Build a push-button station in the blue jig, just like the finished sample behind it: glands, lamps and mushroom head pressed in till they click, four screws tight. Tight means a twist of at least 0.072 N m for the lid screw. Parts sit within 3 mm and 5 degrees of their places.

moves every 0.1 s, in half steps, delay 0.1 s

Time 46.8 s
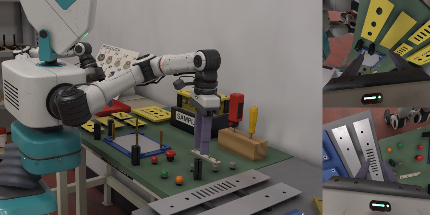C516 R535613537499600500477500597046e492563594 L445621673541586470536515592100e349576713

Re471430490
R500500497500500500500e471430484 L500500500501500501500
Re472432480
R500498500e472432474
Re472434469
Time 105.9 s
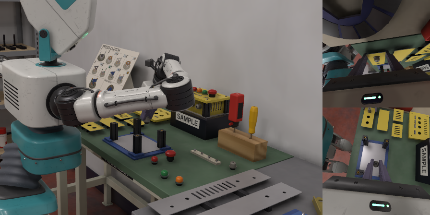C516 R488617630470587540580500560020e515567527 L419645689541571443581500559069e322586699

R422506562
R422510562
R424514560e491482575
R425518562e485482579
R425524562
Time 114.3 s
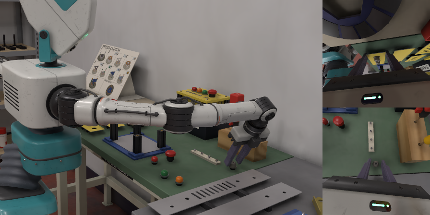C516 R569643585478587544590500544039e516583523 L419645689541571443581500559069e322587699

hold
R500500500500500500461
hold
hold
hold
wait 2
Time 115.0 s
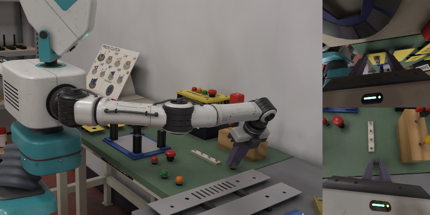C516 R569643585478587545590500544020e516583523 L419645689541571443581500559069e322587699

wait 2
R492478506
R479456514
R453456528500498500500
R428466543
R417470549501496501500
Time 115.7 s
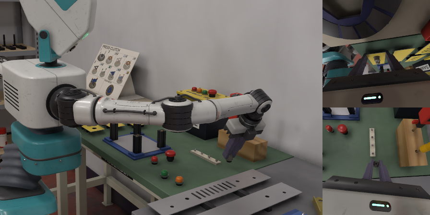C516 R563636589478587544589500545020e515580519 L419645689541571443581500559069e322587699

R416470551501496501500e490484475
R415468552501496501500e495480487
R415470552
R416472551500496503500
R418470552
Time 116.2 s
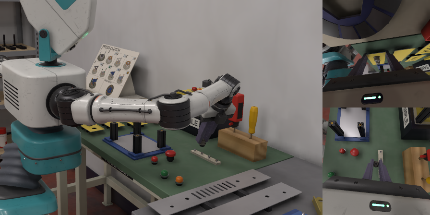C516 R540628603477587544588499547020e512576513 L419645689541571443581500559069e322586699

R416472554501496501500
R415476552500496500500
R415480552500496500500e505480524
R416484554501496501500e506478529
R415488552501496501500
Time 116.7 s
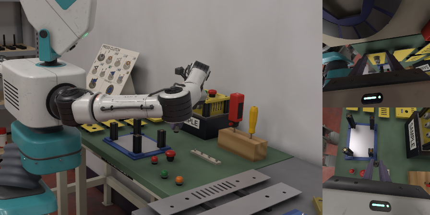C516 R516621618476587543586500550020e514572517 L419645689541571443581500559069e322586699

R413490554
R413492554501496501500
R413498554
R413502554500496500500
R413504554500496500500e500478565
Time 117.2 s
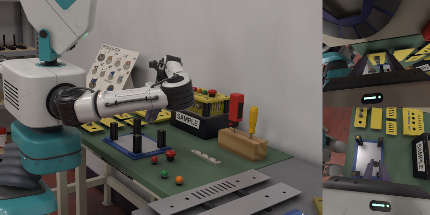C516 R492619633474587542585500553020e515567530 L419645689541571443581500559069e322586699

R415508552501496501500e496478567
R416512554
R415516552501498501500
R415518552500496500500
R415518552500496500500
